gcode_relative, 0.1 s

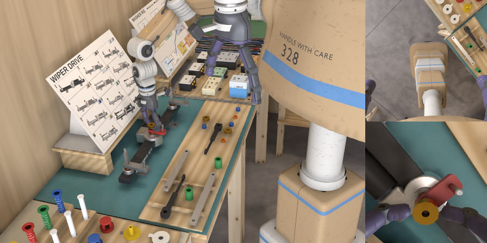R 258 -564 77, 0 0 -100, 5 100 0, 35, tips 0 -26 130, 0 25 131. L 347 21 526, 0 0 -100, 0 -100 0, 126, tips 0 75 146, 0 -74 147. Base. Camera 802 607 915, -42 -73 -54, -84 54 -7

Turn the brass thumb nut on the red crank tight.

T1 G91 G1 X0.0 Y0.0 Z0.0 A0.0 B-0.1 C1.3 S24.6
